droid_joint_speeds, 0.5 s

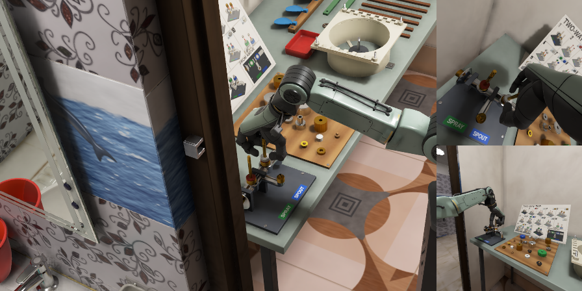R joints -78 6 105 -6 -83 11, 185 489 84, -6 -13 -99, 40 91 -15, 17, tips 22 31 129, 23 80 131, 8 53 86, -13 49 76. Torso joints 789. Camera -1084 283 1347, 71 18 -68, 15 -98 -10

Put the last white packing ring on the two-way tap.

[0.00, 0.05, 0.16, 0.00, -0.21, -0.02, 0.86, 0.000, 0.004, 0.000, 0.000, 0.000, 0.000, 0.000, 0.000, 0.004, 0.000, -0.001, 0.002, 0.000]
